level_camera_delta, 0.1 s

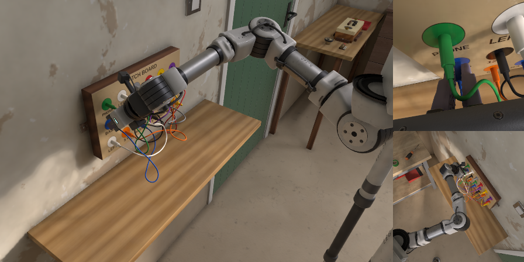R -204 547 738, -58 71 40, 57 0 82, 10. Base. Camera 1608, 3 61 80, 100 -5 0

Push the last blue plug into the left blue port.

R499501502500500501523 B500500500
